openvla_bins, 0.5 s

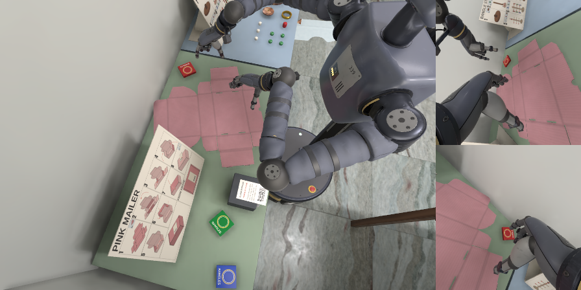R -37 -387 1008, 6 39 92, -100 -4 8, 66, tips 15 -9 124, 15 101 125, 6 43 74, -10 40 66, -21 39 60. L 108 -198 937, -32 52 79, 50 80 -33, 96, tips 15 12 123, 21 -106 124, 4 -106 125, -12 -107 122, -28 -104 102. Base. Camera 973, 1 -39 -92

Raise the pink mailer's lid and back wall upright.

53 169 160 126 137 139 76 129 145 119 128 115 122 128 128 128 128 128 128 128 128 128 138 119 196 118 120 187 255 128 128 128 128 128 128 128 128 128 128 128 128 128 128 128 128 128 128
